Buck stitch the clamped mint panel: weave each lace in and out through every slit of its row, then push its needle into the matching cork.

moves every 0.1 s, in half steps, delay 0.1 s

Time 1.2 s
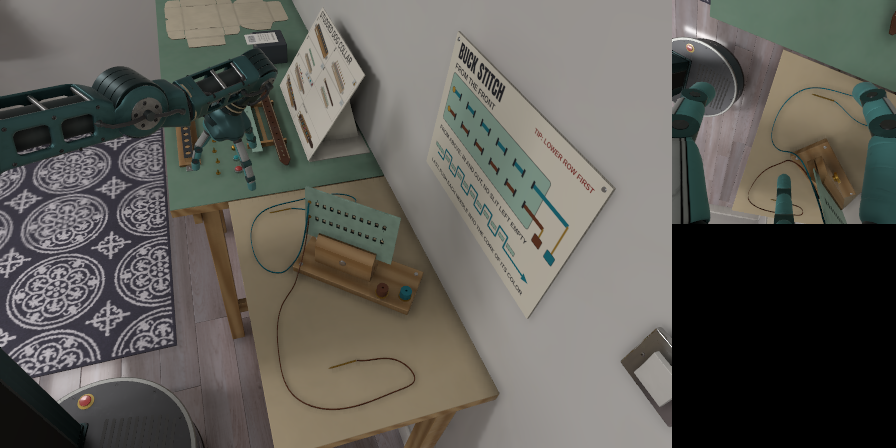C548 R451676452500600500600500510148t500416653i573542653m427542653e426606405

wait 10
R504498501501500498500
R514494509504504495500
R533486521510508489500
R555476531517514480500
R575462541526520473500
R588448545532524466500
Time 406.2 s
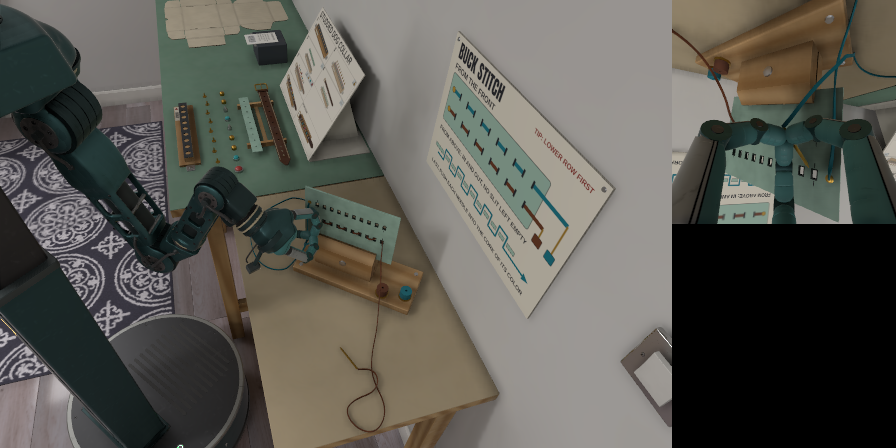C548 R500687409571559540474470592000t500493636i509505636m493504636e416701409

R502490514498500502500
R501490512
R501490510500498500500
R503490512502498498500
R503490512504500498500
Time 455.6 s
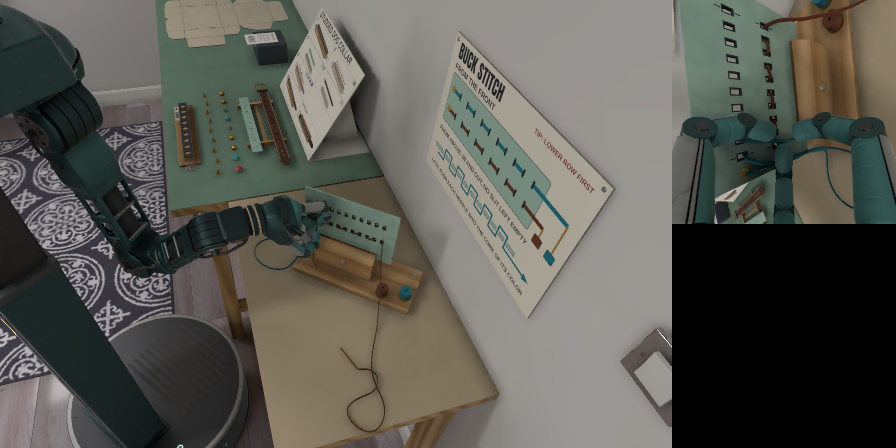C548 R501684412567563539436576487019t500482636i516509636m485509636e405703408

R506502517t500501500i499499500m501499500
R504500517
R501494512
R496486502500496496500
R495480489499488492500
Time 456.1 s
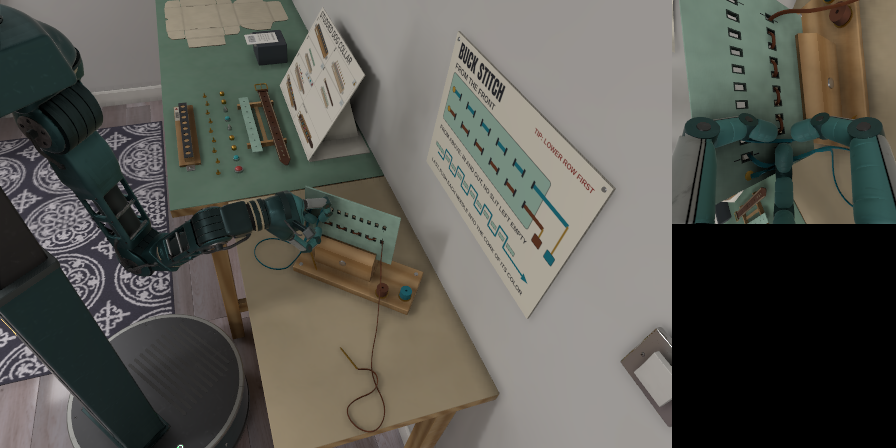C548 R502684416567563539436576487017t500484636i514508636m486508636e405703409

R502482478498478486500
R507488475499470476500
R509490475500464466500
R506492479500462460500
R504498484503460454500
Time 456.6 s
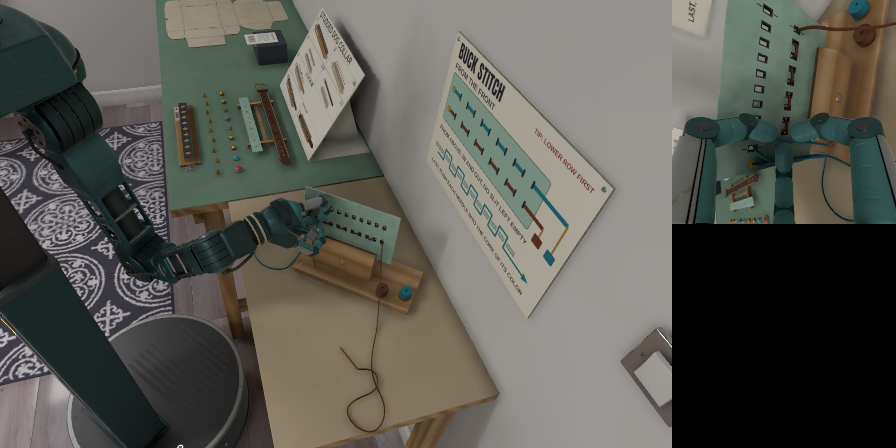C548 R503680411567552553455585474016t500484636i514508636m486508636e409702403

R501506490505462450500
R501512494505464448500
R500516498505466448500
R498518498503468450500
R496518498503470454500
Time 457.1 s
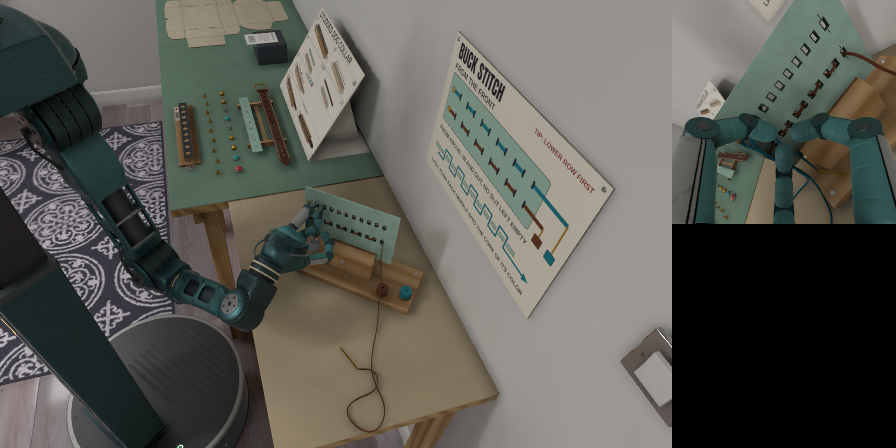C548 R503681409561520577507595470016t500484636i514508636m486508636e415699397

R492514495502474462500
R490510495501478472500
R492506495498484480500
R494502497499490488500
R496500500498494496500
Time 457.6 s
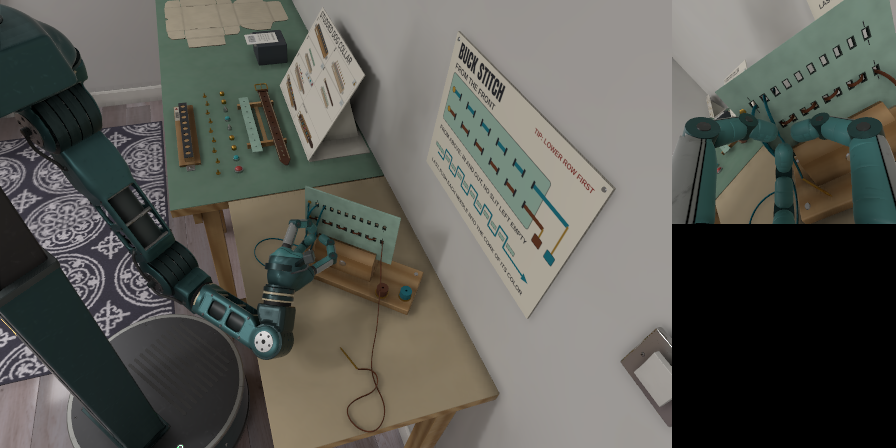C548 R500684408546500589543588477016t500484636i514508636m486508636e427693390

hold
R500500500
hold
R500502502500502502500
R497508506500506504500
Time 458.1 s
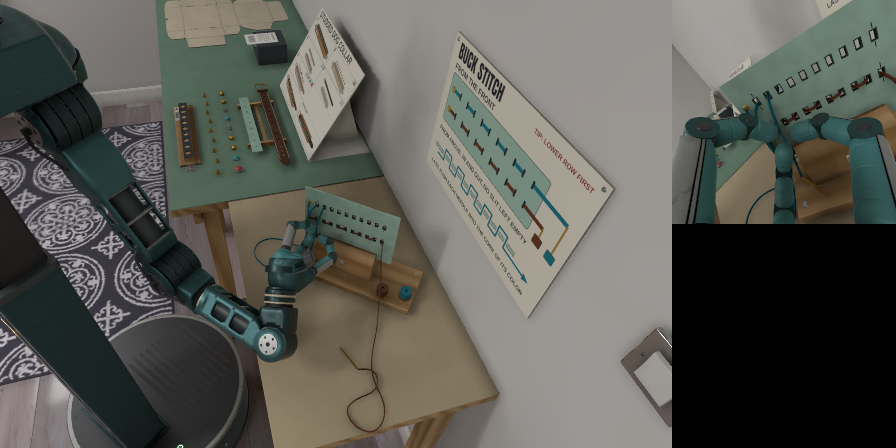C548 R500684408544500590545587478016t500484636i514508636m486508636e428692389

R493516511499510508500
R490520517501514512500
R490522519501514514500
R492520519501512512500
R498514518501510508500
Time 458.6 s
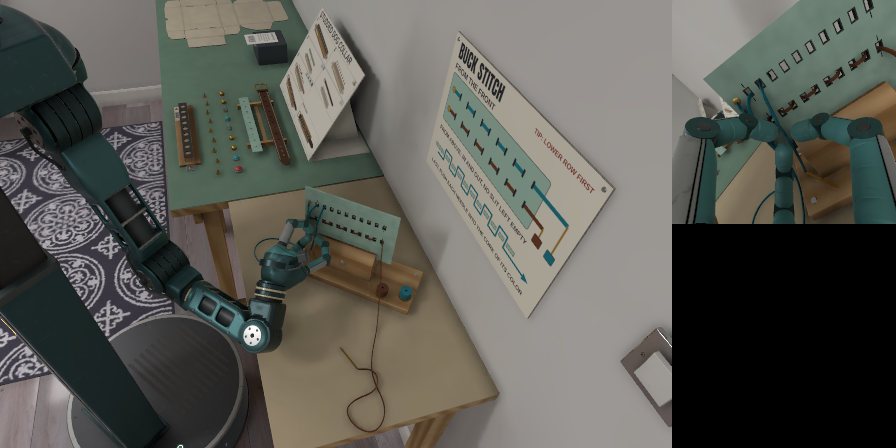C548 R498689412553505585534590474016t500484636i514508636m486508636e420697394

R506508521
R510504523
R503502524
R500502522
R504500521
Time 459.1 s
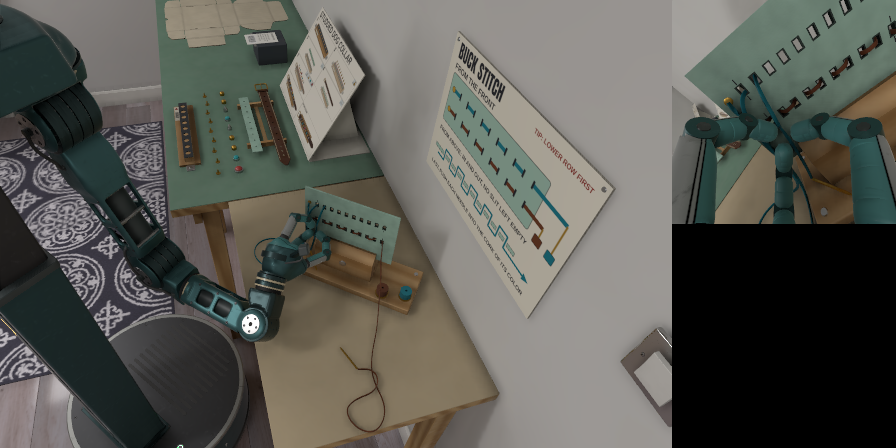C548 R499690417555506583531591473016t500484636i514508636m486508636e416699398

R506500515
R505500507
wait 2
Rt500501500i499499500m501499500
Rt500504500i496498500m504498500
Rt500504500
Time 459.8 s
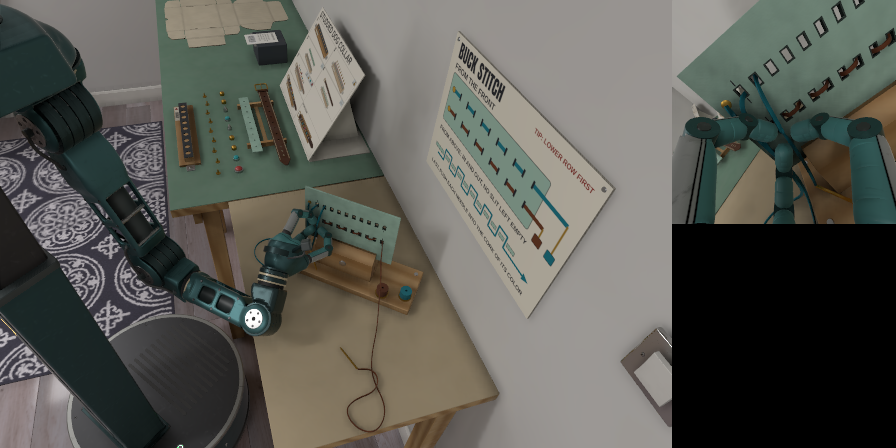C548 R500690420555506583531591473016t500484636i514508636m486508636e416699400

Rt500504500i496498500m504497500
Rt500504500i496498500m504497500
Rt500504500i496498500m504497500
Rt500504500i496498500m504497500
Rt500505500i496497500m505497500
